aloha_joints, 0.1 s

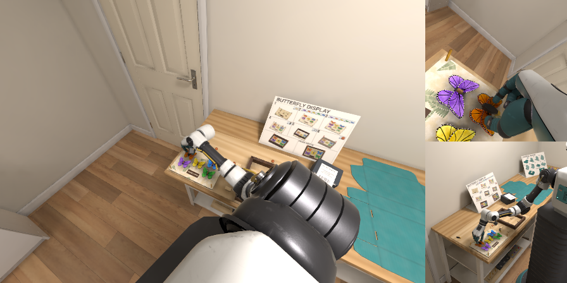R joints 11 22 89 33 -64 -21, 504 -338 53, 2 -2 -100, 95 31 1, 13, tips 15 27 125, 15 67 126, 6 43 74, -10 41 65, -21 39 59. Torso joints 439. Base. Head -46 49. Camera 46 -61 739, 46 -47 -75, -72 -70 0
[0.198, 0.381, 1.547, 0.576, -1.113, -0.362, 0.14, 0.015, 0.027, 0.125, 0.015, 0.067, 0.126, 0.006, 0.043, 0.074, -0.010, 0.041, 0.065, -0.021, 0.039, 0.059, 0.439, 0.000, 0.000, 0.000, -0.800, 0.849]

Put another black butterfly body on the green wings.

[0.200, 0.385, 1.563, 0.576, -1.128, -0.352, 0.11, 0.015, 0.029, 0.125, 0.015, 0.065, 0.126, 0.006, 0.043, 0.074, -0.010, 0.040, 0.066, -0.021, 0.039, 0.059, 0.439, 0.000, 0.000, 0.000, -0.799, 0.849]
